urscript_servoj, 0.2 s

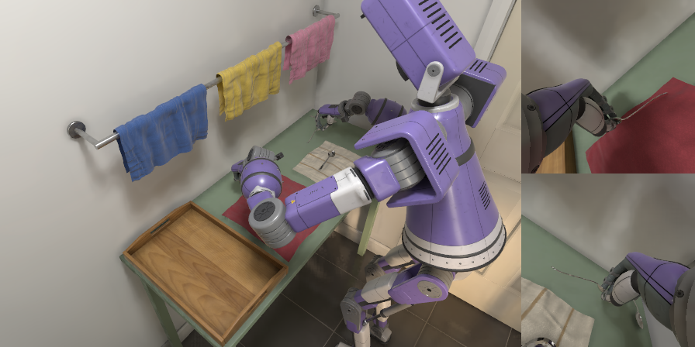R joints 23 34 -7 108 20 -58 19, 515 -288 80, 22 -1 -98, 98 -1 22, 0, tips 15 40 124, 24 55 125, 6 57 125, -10 43 56. L joints 68 47 -68 100 35 -58 48, 536 173 73, 0 0 -100, -99 17 0, 0, tips 15 -35 124, 24 -49 125, 6 -49 125, -10 -43 56. Torso joints 482. Base. Camera -116 832 972, 49 -55 -68, -76 -65 -2
servoj([0.4081, 0.5938, -0.1233, 1.8920, 0.3497, -1.0083, 0.3399]) # right
rq_move(254) # right
set_thumb([0.015, 0.040, 0.124]) # right
set_index([0.024, 0.055, 0.125]) # right
set_middle([0.006, 0.057, 0.125]) # right
set_ring([-0.010, 0.043, 0.056]) # right
servoj([1.1866, 0.8189, -1.1839, 1.7410, 0.6158, -1.0110, 0.8345]) # left
rq_move(255) # left
set_thumb([0.015, -0.035, 0.124]) # left
set_index([0.024, -0.049, 0.125]) # left
set_middle([0.006, -0.049, 0.125]) # left
set_ring([-0.010, -0.043, 0.056]) # left
set_torso([0.482])
set_base([0.000, 0.000, 0.0000])

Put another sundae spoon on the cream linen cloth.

servoj([0.2861, 0.5596, -0.0967, 2.0168, 0.2528, -1.0063, 0.3995]) # right
rq_move(255) # right
set_thumb([0.016, 0.046, 0.122]) # right
set_index([0.023, 0.051, 0.124]) # right
set_middle([0.006, 0.053, 0.123]) # right
servoj([1.1724, 0.7709, -1.1817, 1.7988, 0.5628, -1.1341, 0.9393]) # left
set_thumb([0.015, -0.041, 0.122]) # left
set_index([0.022, -0.045, 0.123]) # left
set_middle([0.006, -0.045, 0.123]) # left
